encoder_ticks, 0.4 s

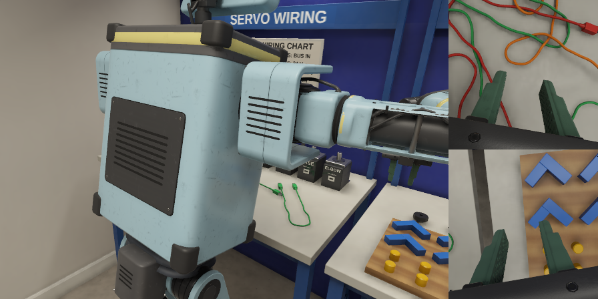R joints 99 86 -91 125 78 -71 32, 394 -405 222, 30 5 -95, 14 -99 -1, 36. L joints 99 55 -115 127 52 -96 144, 377 338 127, 22 48 -85, 91 -42 0, 39. Torso joints 499. Base. Camera -494 -508 566, 73 60 -34, 64 -77 2
3178,3030,1012,3466,2941,1237,2416,36,3178,2671,745,3494,2644,961,3685,39,499,0,0,2048

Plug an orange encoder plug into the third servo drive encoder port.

3180,3032,1015,3468,2942,1234,2416,36,3196,2847,727,3443,2665,1000,3680,39,497,0,0,2048
